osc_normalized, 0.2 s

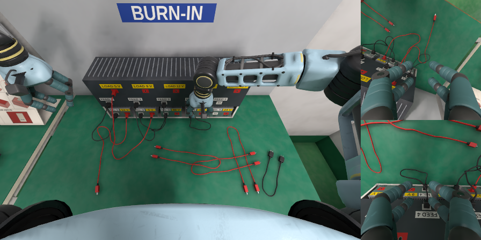R 474 -74 181, 13 -1 -99, -3 100 -1, 30, tips 19 -23 131, 19 23 131, -19 23 131, -19 -23 131. L 388 351 347, 0 0 -100, -42 91 0, 29, tips 19 23 131, 19 -23 131, -19 -22 131, -19 23 131. Base. Head 0 57. Camera 124 2 650, 55 0 -84, 0 -100 0

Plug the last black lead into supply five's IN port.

[-0.138, -0.309, -0.018, 0.003, 0.026, -0.111, 0.48, 0.000, 0.000, 0.000, 0.000, 0.000, 0.000, 0.000, 0.000, 0.000, 0.000, 0.000, 0.000, 0.000, 0.000, 0.000, 0.000, 0.000, 0.000, 0.48, 0.000, 0.000, 0.000, 0.000, 0.000, 0.000, 0.000, 0.000, 0.000, 0.000, 0.000, 0.000, 0.000, 0.000, 0.000, 0.000, 0.000]
